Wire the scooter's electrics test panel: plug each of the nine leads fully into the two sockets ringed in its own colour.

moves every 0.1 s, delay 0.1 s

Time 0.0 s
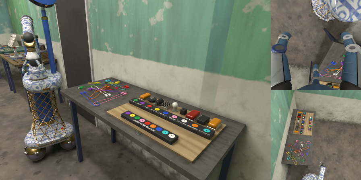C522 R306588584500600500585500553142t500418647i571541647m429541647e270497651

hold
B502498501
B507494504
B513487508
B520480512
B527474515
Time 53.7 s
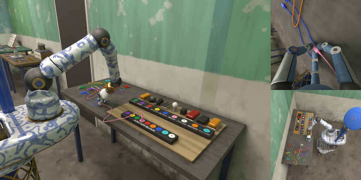C522 R438633536448577538561564453012t500484647i512504646m487504646e459516472

Rt500511495i489497495m511497495
Rt500512495i488496494m512496494
R500501501i487496493m513496493
R501493500t500513494i486495493m514495493
R502482499500500499500t500513494i485494492m515495492
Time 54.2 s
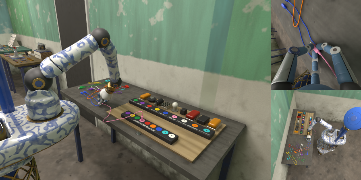C522 R438632536448577538561564453010t500486646i512504646m488504646e458515471

R502471498502498496500
R503463497504496493500
R505455496505494489500
R508450494505492487500
R513450490506491486500
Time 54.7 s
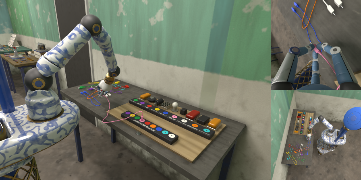C522 R440615535456581540572558461010t500487646i512504646m488505646e450502466

R519453486506491485500
R527459480505491485500
R533466476504491485500
R539476472504491485500
R542485470504490485500e495493479
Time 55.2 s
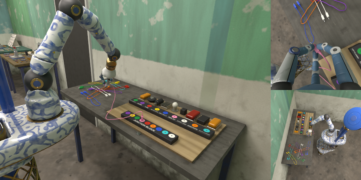C522 R454593525473586543590538480010t500487646i512504646m488505646e434485453

R543492469503490485500e501497481
R544497469502491485500
R544499469502491484500
R544500468502490484500
R544501468501490484500
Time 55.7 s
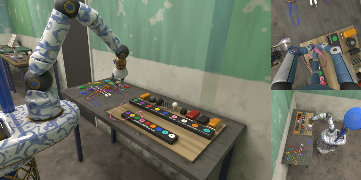C522 R478590509490589544599512499010t500487646i512504646m488505646e433483444

R544501468501491484500
R544500468501491484500
R544499468500491484500
R544500468499491484500
R544500469499491483500
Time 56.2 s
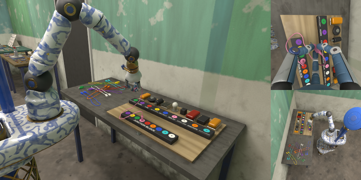C522 R504590491509588546596480518010t500487646i512504646m488505646e440486434

R544501469499491483500
R545501471498491484500
R546502474498491484500
R548503477498491483500
R550504482497492483500
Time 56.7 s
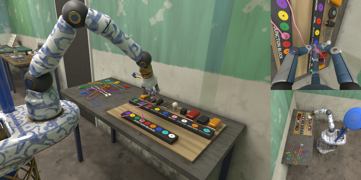C522 R527591477525585547584457533010t500487646i512504646m488505646e447492427

R551506490497492484500
R550512501496492484500
R546519508496492483500
R535528511496493484500
R523535509497494486500
